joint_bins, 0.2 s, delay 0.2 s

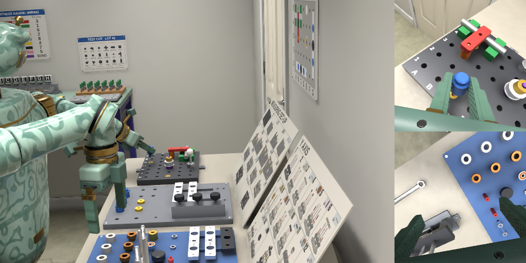R joints 124 53 -100 114 144 -113 107, 447 -238 167, -1 0 -100, 17 99 0, 110. L joints 105 121 -115 140 41 -71 -81, 344 548 55, 60 49 -64, 63 -77 0, 24. Torso joints 272. Base. Camera 785 -1147 599, -15 95 -27, 99 14 -6

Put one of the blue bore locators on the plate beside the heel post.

127 128 128 128 127 129 128 255 135 119 105 124 103 100 169 0 129 128 128 128
